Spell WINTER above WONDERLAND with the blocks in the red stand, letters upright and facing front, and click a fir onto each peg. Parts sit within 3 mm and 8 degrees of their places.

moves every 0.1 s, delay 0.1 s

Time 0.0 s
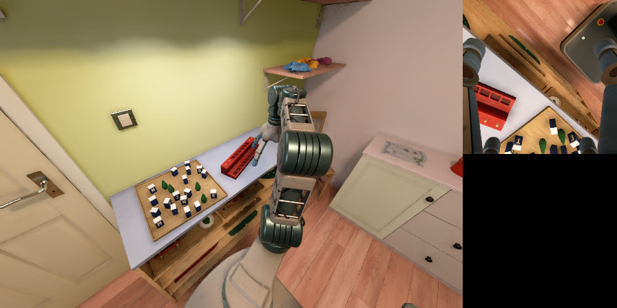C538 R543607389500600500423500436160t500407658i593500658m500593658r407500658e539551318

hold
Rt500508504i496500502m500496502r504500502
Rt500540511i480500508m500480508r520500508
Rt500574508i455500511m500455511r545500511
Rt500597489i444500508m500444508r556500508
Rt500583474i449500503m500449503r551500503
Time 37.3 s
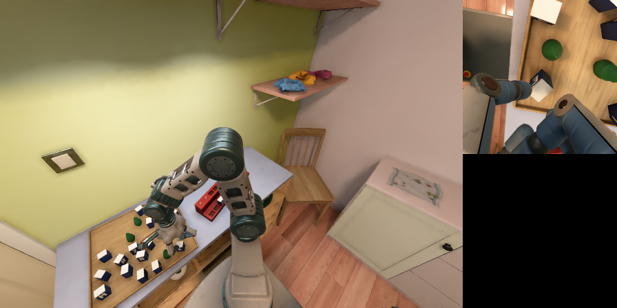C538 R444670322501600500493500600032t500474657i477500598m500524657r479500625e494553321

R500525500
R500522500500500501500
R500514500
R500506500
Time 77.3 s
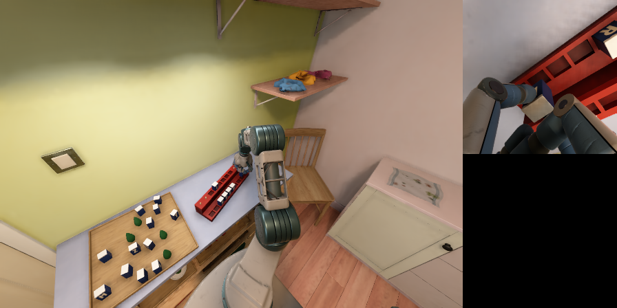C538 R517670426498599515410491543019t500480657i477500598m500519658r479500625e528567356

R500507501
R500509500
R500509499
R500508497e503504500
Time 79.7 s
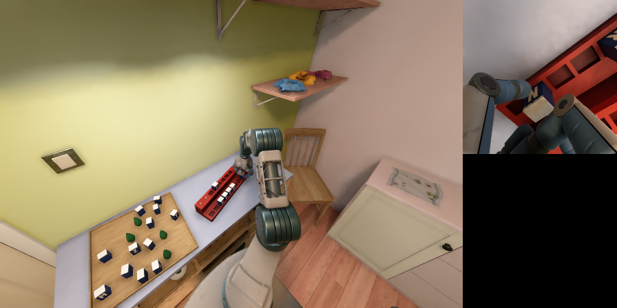C538 R517678426495600506411492544033t500473658i477500598m500525658r479500625e529573362

hold
R500497500
R499492499
R494481494499502500500
R486472486499506500500
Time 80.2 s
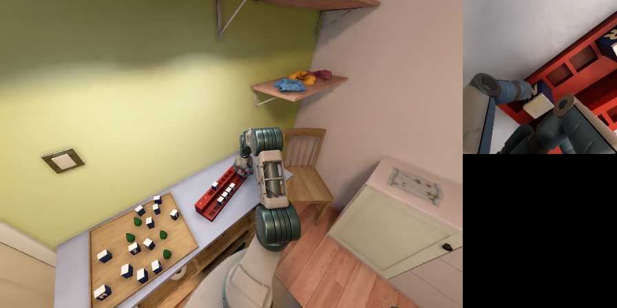C538 R516674425495600506411493545031t500474657i477500598m500524657r479500625e529571360

R472466474499511501500
R461466464498515501500
R455473458498517500500
R454483457498518500500
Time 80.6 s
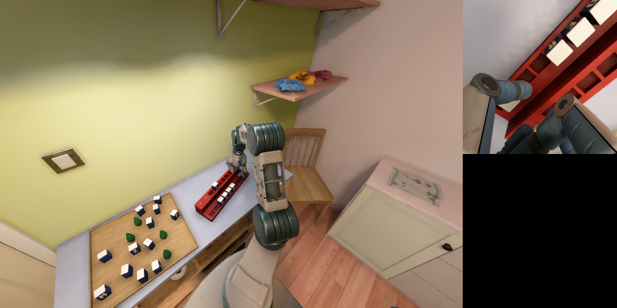C538 R504662414495600506420492559031t500474657i477500598m500524657r479500625e526563351

R453492456498518500500
R453497456497519501500
R452500456497519501500e485494482
R453500456498518500500e485496484
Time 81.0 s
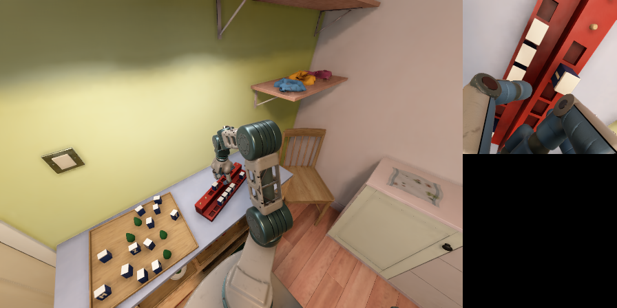C538 R485658395496600505439494579031t500474657i477500598m500524657r479500625e518556339

R454500457498518500500
R453500457498519500500
R453500457498519500500
R453500456498518501500
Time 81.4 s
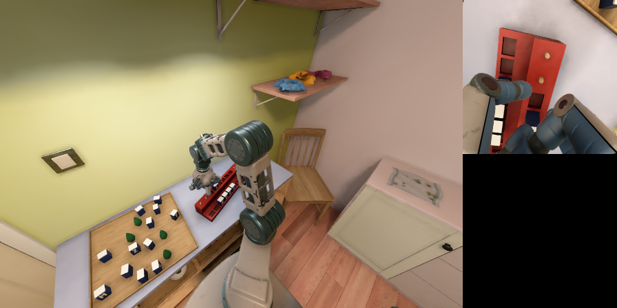C538 R465658377498600504463496593031t500474657i477500598m500524657r479500625e511554333

R454500456498518501500
R454500457498519500500
R454500457498519500500
R453500457499519500500
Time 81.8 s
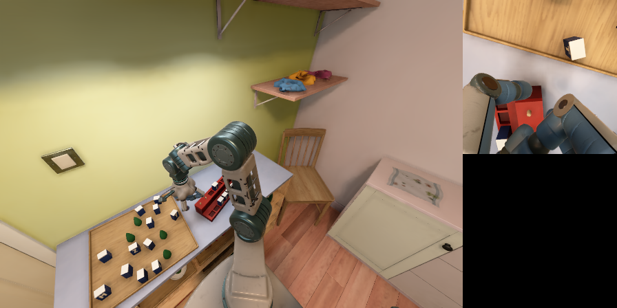C538 R443658356498600502493498600031t500474657i477500598m500524657r479500625e498553328

R453500456499518500500
R453500456498518500500
R454501457498519500500
R456504459499518500500e464508491
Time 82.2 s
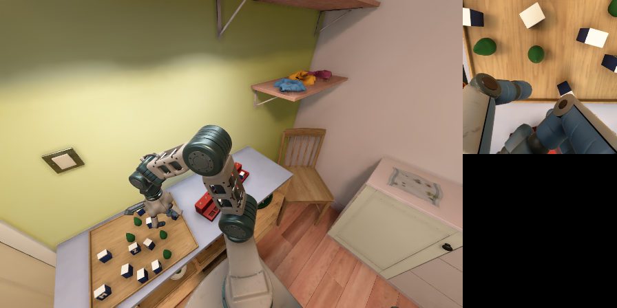C538 R423658337500600501520499598031t500474657i477500598m500524657r479500625e483554324

R462514464499515500500
R470523472499512500500
R480523483500508501500
R490517491500504501500
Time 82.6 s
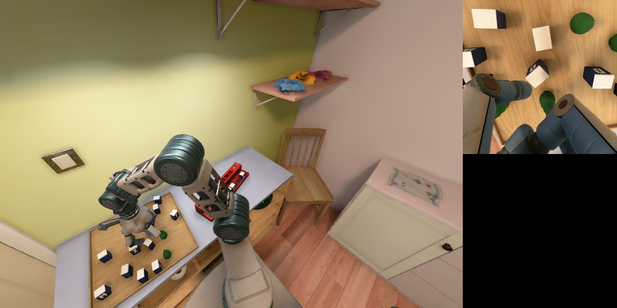C538 R410666325501600500537499593031t500474657i477500598m500524657r479500625e468559321

R498508497
hold
hold
hold
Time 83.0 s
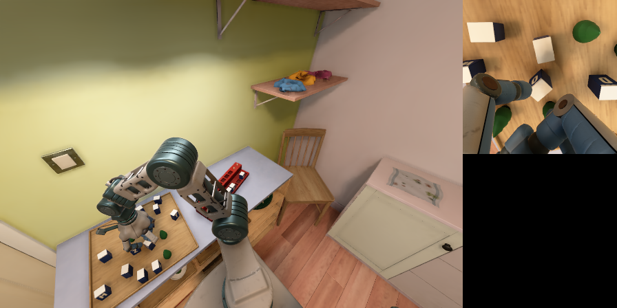C538 R409669324500600500538500592031t500474657i477500598m500524657r479500625e466560320

R500504500
R500510500
R500519500
R500525500
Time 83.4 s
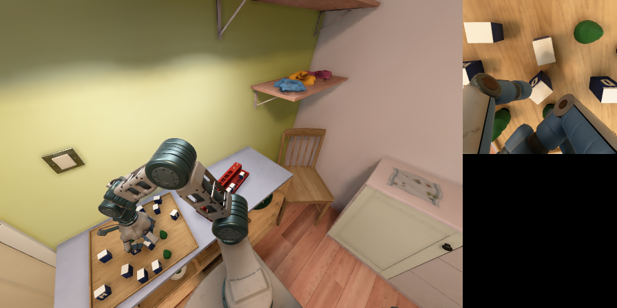C538 R409671324500600500538500593031t500474657i477500598m500524657r479500625e465560320

R500522500
R500514500
R500506500
hold
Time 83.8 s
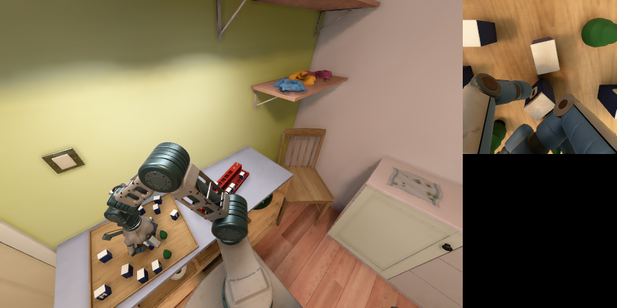C538 R409679324500600500538500593031t500474657i477500598m500524657r479500625e460564321

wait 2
Rt500508500m500494500
hold
Rt500507500
Rm500497500
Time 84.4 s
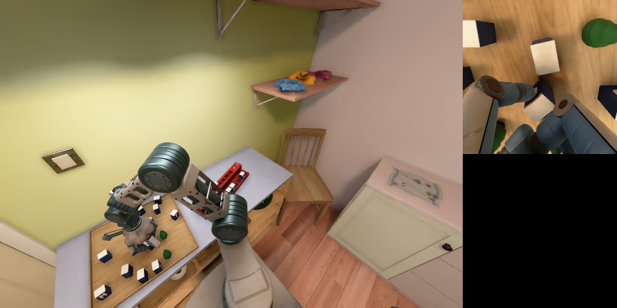C538 R409680324500600500538500593022t500479658i477500598m500521658r479500625e460564321

Rt500505500m500495499
Rt500506499m500492498
Rt500507498m500490497
Rt500507497m500489496
Rt500508495m500487494
Rt500508494
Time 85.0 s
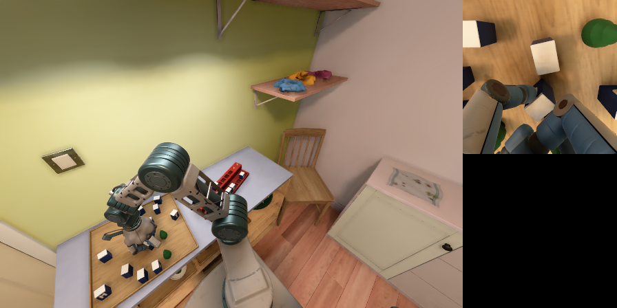C538 R408679324500600500538500593019t500482659i477500598m500520659r479500625e460564321

hold
hold
R500497500
R500491500
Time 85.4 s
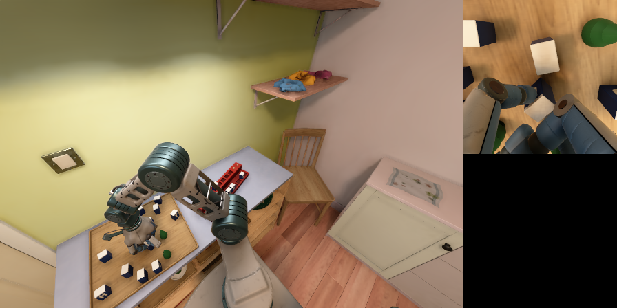C538 R409679324500600500538500593018t500482657i477500598m500519659r479500625e460564321

R500480500
R502470501500499500500
R510463506500494500500
R521461513501489500500
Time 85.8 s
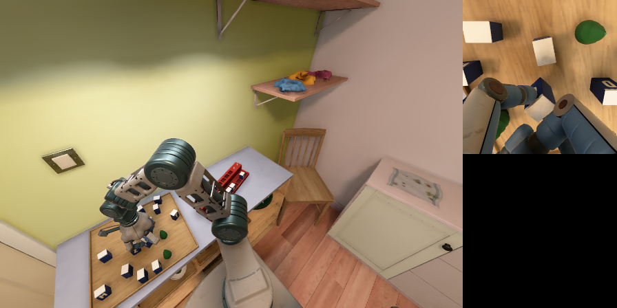C538 R409670324499600500536500593018t500482656i477500598m500519659r479500625e465561320

R536460522502481499500
R547461529503475499500
R552465533503471499500
R554472534503470498500
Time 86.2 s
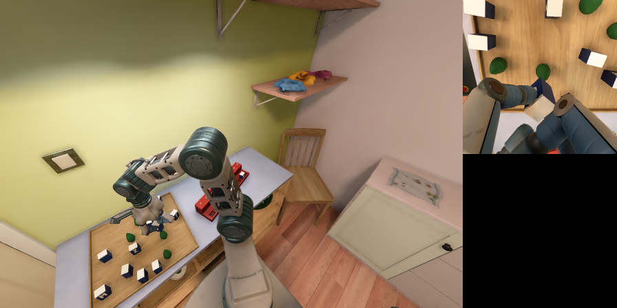C538 R425653334499600503507497600018t500482656i477500598m500519659r479500625e485554322

R554483534504470498500
R554492534504470498500
R554498534504471497500
R554500534504471497500
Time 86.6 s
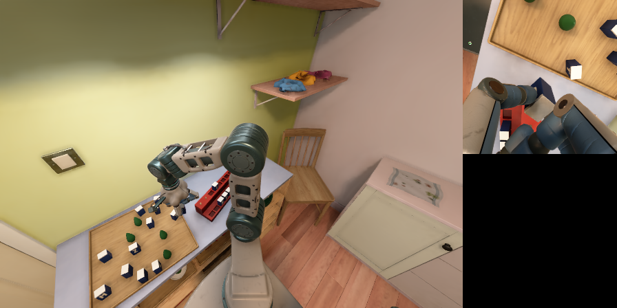C538 R448646349498600508464492593018t500482656i477500598m500519659r479500625e508551322

R553501534504471497500
R553502533504471496500
R547510529504474496500
R539521524504478497500
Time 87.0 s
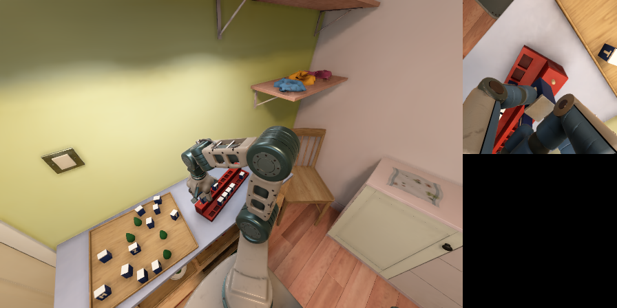C538 R472648364497599513426489566018t500482656i477500598m500519659r479500625e525551318

R527533517503485498500
R516538510501491498500e490502516
R506531504501496499500e490503515
R502518501e493503509
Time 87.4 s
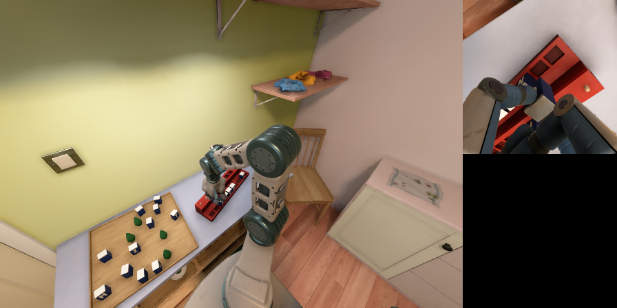C538 R481662370498599515416490554018t500482656i477500598m500520659r479500625e523551322

R500507499e497501503
R499502500500500500500e499501501
hold
hold
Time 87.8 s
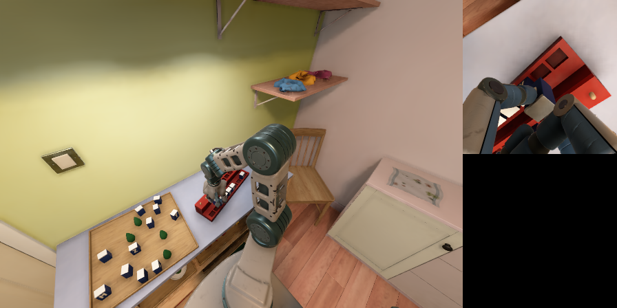C538 R481664370497599515416490553018t500482656i477500598m500520659r479500625e522552323

hold
R500506500501500503500
R500513500503500505500
R501517499503499505500e501504504
R500517500502499503500e498505506
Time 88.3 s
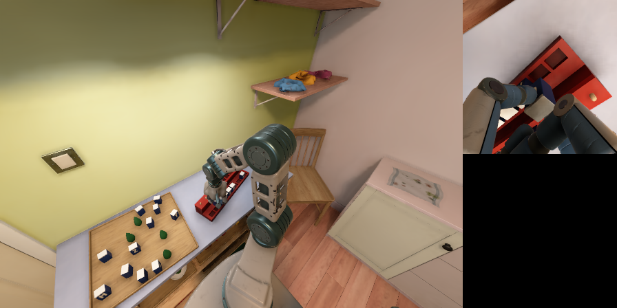C538 R480666370494598517417486553018t500482656i477500598m500520659r479500625e522552324

R501515500501500502500e496506506
R500513500e496505505
R501509498e497504503
R501506497e499503501
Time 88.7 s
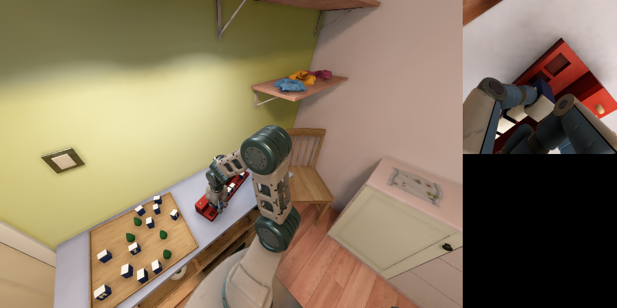C538 R481674370491598519417482552018t500482656i477500598m500520659r479500625e521554326

R500505496
R500505496
R500505498498500500500
R500504501496500500500
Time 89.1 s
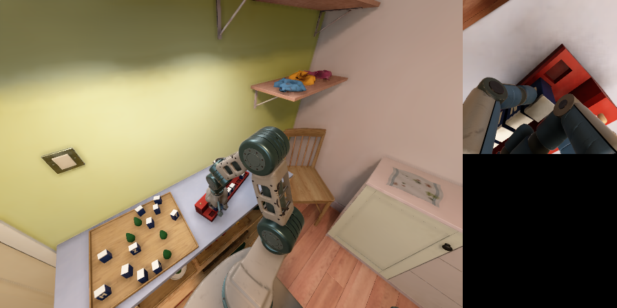C538 R481676368491598519417482552018t500482656i477500598m500520659r479500625e520555327

R500504504493500499500
R500504506491500499500
R500503505493500499500
hold
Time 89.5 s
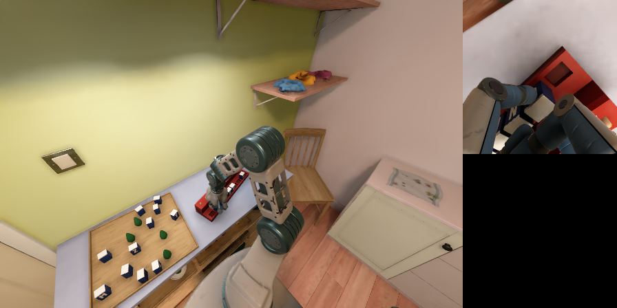C538 R481678370492599508417488554018t500482656i477500598m500520659r479500625e518557332

hold
hold
hold
Rt500489500m500504500
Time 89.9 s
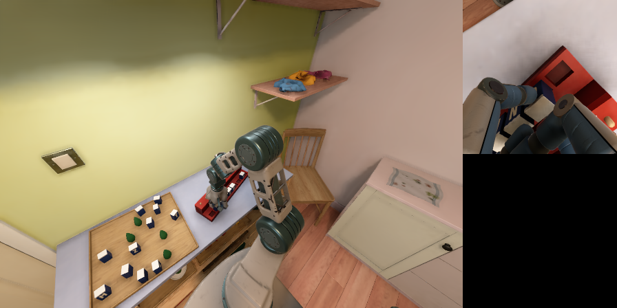C538 R481678370492599507417489554018t500482656i477500598m500520659r479500625e518557332

Rt500489499m500506500
Rt500490498m500508500
Rt500496500m500504500
Rt500501502m500500499
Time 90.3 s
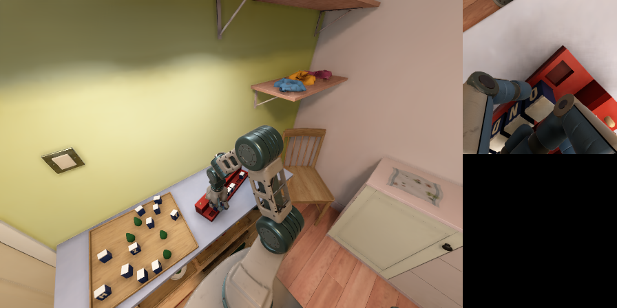C538 R481678370492599507417489554033t500472655i477500598m500524659r479500625e518557332

Rt500503502
hold
hold
hold
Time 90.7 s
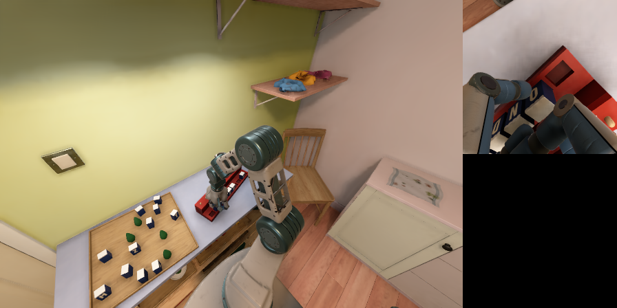C538 R481678370492599507417489554032t500474657i477500598m500525658r479500625e518557332

R499496500t500500501
R499491500
R496481500500503500500
R490473499499508500500
R473475499498520501500
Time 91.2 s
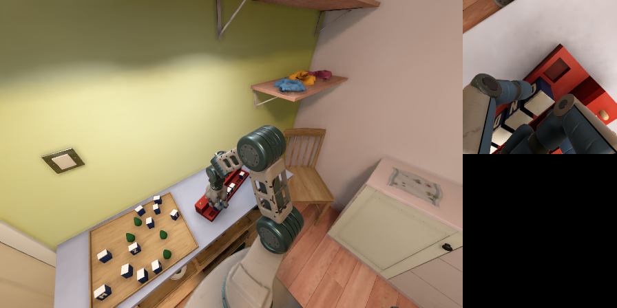C538 R480674370492599508418489556032t500474658i477500598m500525658r479500625e520556330

R455482499496533501500
R441491499495542501500
R435497499495547501500
R434500499495549501500
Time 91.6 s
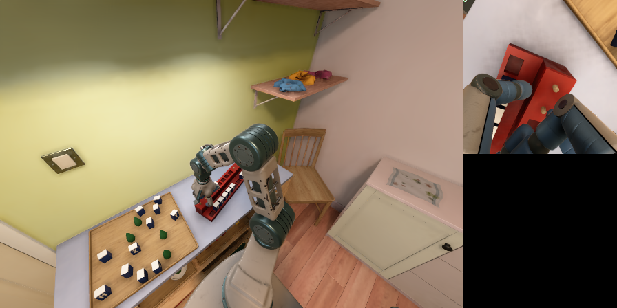C538 R463666369494600506448492585032t500474658i477500598m500525658r479500625e512556331

R434500499496549500500
R434500498497549500500e449517511
R433500498497550500500
R434500498497550500500
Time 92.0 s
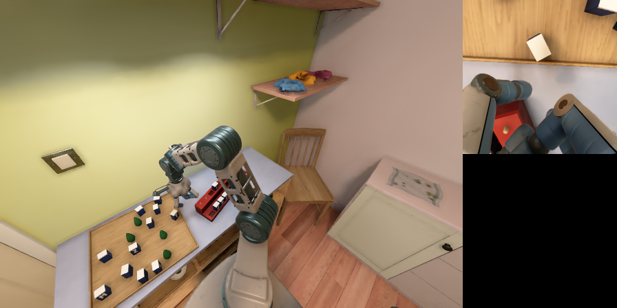C538 R435665369497600503517497598032t500474658i477500598m500525658r479500625e490561337

R436501498498548500500
R444501498499542500500
R455501499499534500500
R472506500500522500500
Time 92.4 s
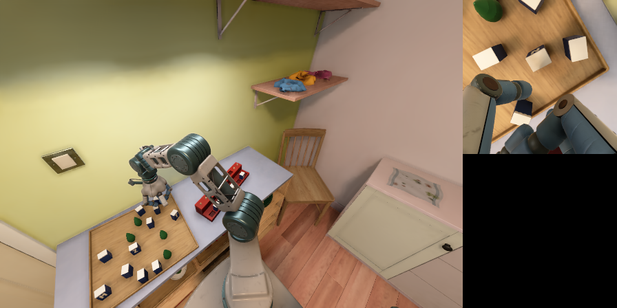C538 R409666368500600500576500565032t500474658i477500598m500525658r479500625e468569340

R485510500500511500500
R495507500500504500500
hold
hold
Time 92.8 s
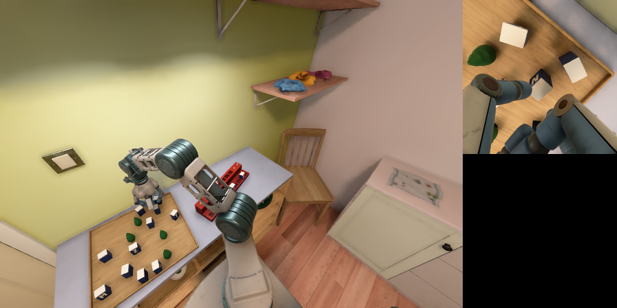C538 R400669368501600500588499547032t500474658i477500598m500525658r479500625e459574340

hold
R500504500
R500510500
R500519500500500501500
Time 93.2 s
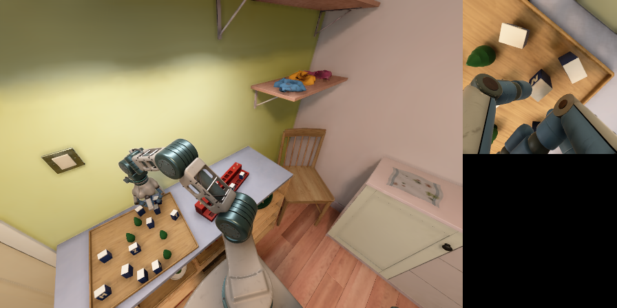C538 R400670368501600500588500547032t500474658i477500598m500525658r479500625e459574341

R500525500
R500522500
R500514500501499500500
R500506500
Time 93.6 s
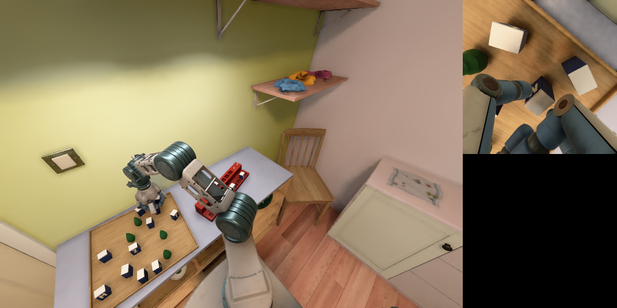C538 R400678368500600500588500547032t500474658i477500598m500525658r479500625e457577342

hold
hold
hold
Rt500508500m500493500
hold
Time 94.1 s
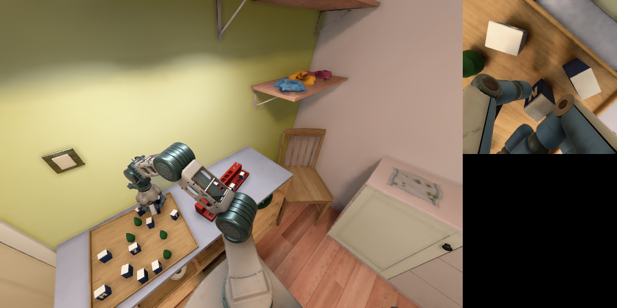C538 R400680368500600501588500548032t500474658i477500598m500525658r479500625e456577342

hold
Rt500503499
Rt500505498m500495498
Rt500507498m500493497
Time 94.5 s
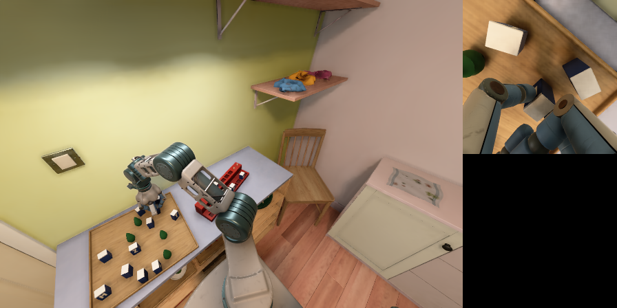C538 R400680368500600501588500548021t500480658i477500598m500520659r479500625e457577342

Rt500508497m500492496
Rt500508497m500490495
Rt500508496m500488494
Rm500486493
hold
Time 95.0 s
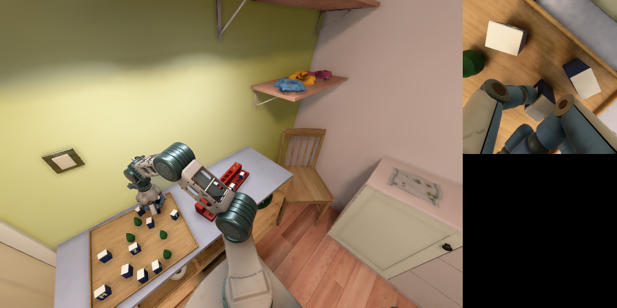C538 R400680368500600501588500548019t500482658i477500598m500520658r479500625e457577342

hold
R500496500
R502490500500499500500
R509478504500493500500e516491499
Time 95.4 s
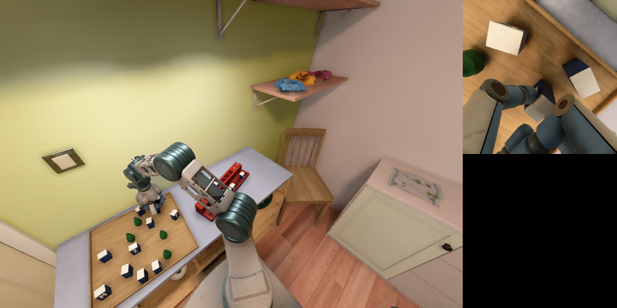C538 R400679368500600501588500548019t500482658i477500598m500520658r479500625e457577341

R520466509501485500500
R538459516502474500500
R552457521502463500500
R560457525502458499500
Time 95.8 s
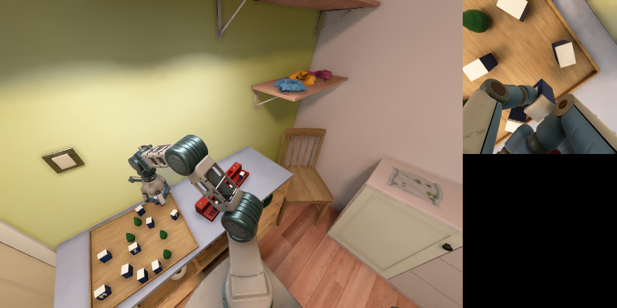C538 R412664373499600503570499571019t500482658i477500598m500520658r479500625e468570341

R562457526503456498500
R561458525504456497500
R562461525504456496500
R562471526503456496500
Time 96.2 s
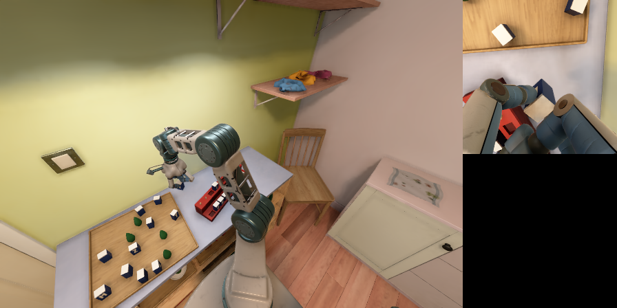C538 R440644385498600508506492600019t500482658i477500598m500520658r479500625e496558337

R562483527503456496500
R562493526504456495500
R560498525504456495500
R555503523504460495500
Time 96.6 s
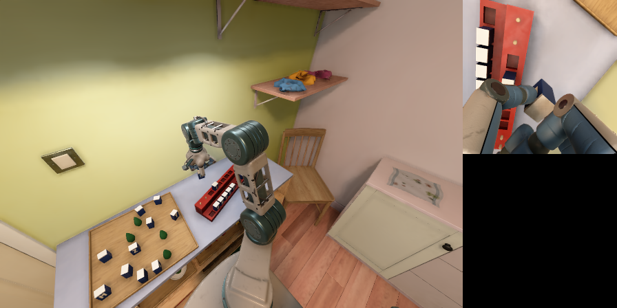C538 R463639395497599511451489587019t500482658i477500598m500520658r479500625e509555335

R548509521504465495500
R534522514503475496500e516505504
R520532508502485498500
R509529504501493499500
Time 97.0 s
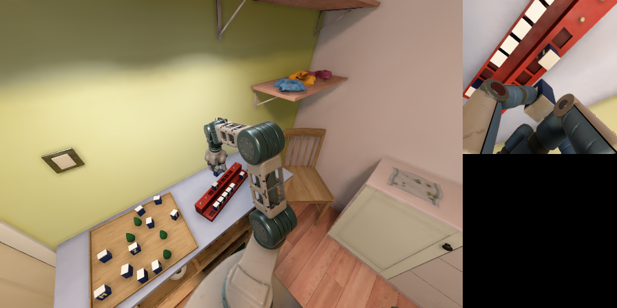C538 R481646402497599514418490557019t500482658i477500598m500520658r479500625e519555335

R502519501
R500509500
hold
R500500500
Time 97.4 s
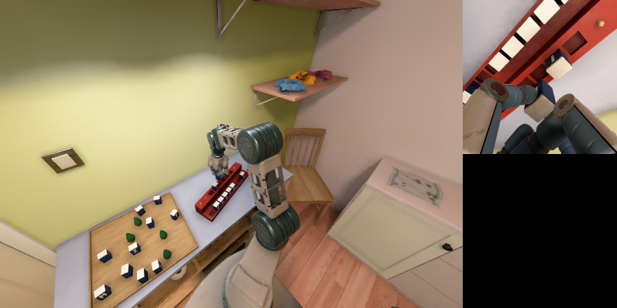C538 R483653403497599515416490553019t500482658i477500598m500520658r479500625e519557338

hold
hold
R500506500
R500512500
R500516500
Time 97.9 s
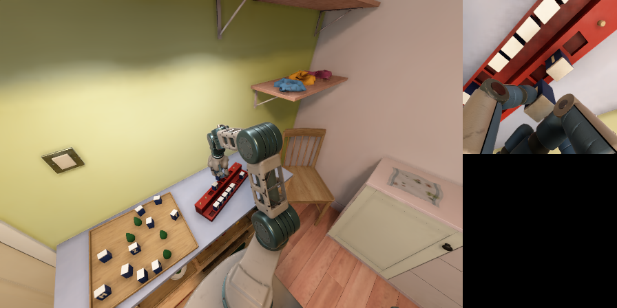C538 R483656403497599515416490553019t500482658i477500598m500520658r479500625e518558339

R500516500
R500515500
R500513500
R500509498
